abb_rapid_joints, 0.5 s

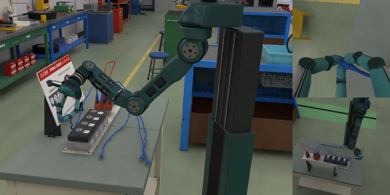R joints 32 35 91 70 -93 126, 590 -104 1089, 35 40 -85, -56 -63 -53, 11, tips 0 -11 150, 13 8 151, -13 8 151. Torso joints 750. Base. Camera 574 1256 1659, -23 -91 -34, -97 23 3
MoveAbsJ [31.8,34.7,90.6,69.9,-92.5,126.2], vmax, fine, tool0;
g_MoveTo 11.4;
Set_thumb [0.0,-11.0,150.1];
Set_index [13.4,7.7,151.0];
Set_middle [-13.5,7.8,151.4];
Set_torso [750.1];
Set_base [0.0,0.0,0.0];

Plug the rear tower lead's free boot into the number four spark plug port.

MoveAbsJ [35.1,24.0,90.7,72.8,-95.9,114.3], vmax, fine, tool0;
g_MoveTo 0.0;
Set_thumb [0.0,-6.0,147.1];
Set_index [-14.6,-2.2,133.0];
Set_middle [15.5,-4.2,131.4];
